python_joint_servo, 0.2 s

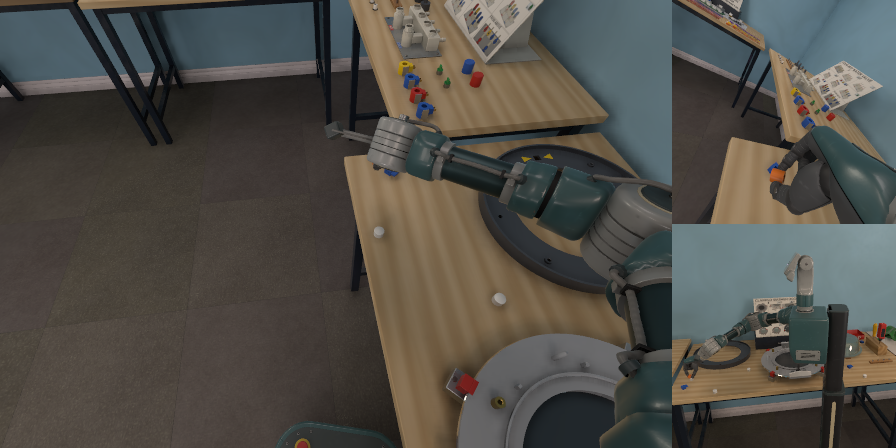R joints 73 27 -89 89 27 -67 86, 668 -17 918, 19 7 -98, 97 -15 18, 5, tips 16 32 124, 16 59 125, 7 45 63, -10 43 56, -22 42 51. Torso joints 730. Base. Camera 129 10 1440, 56 7 -82, 13 -99 0
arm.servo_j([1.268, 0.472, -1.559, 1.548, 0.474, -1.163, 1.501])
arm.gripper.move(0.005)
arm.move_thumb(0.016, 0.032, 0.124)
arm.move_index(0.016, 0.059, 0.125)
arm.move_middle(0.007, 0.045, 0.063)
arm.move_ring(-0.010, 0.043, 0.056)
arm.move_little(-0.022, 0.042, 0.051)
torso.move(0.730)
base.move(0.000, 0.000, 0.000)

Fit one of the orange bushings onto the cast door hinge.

arm.servo_j([1.268, 0.478, -1.558, 1.557, 0.472, -1.166, 1.504])
arm.gripper.move(0.000)
arm.move_thumb(0.018, 0.044, 0.121)
arm.move_index(0.018, 0.048, 0.123)
arm.move_middle(0.006, 0.045, 0.063)
arm.move_ring(-0.011, 0.042, 0.056)
base.move(-0.020, -0.016, -0.045)
